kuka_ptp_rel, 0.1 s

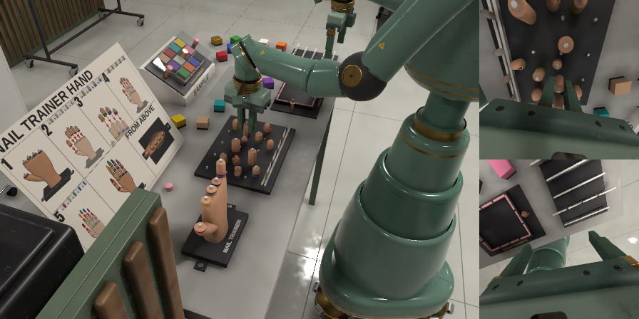R joints 6 -1 -9 100 48 -132 57, 366 -189 107, 0 0 -100, 0 -100 0, 110. L joints 24 17 -24 69 55 -102 -44, 445 256 46, 0 -1 -100, 100 -1 0, 18. Torso joints 498. Base. Camera 46 1017 693, 36 -65 -67, -87 -49 1

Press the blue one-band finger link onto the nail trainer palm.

L: GRIP(0.0)
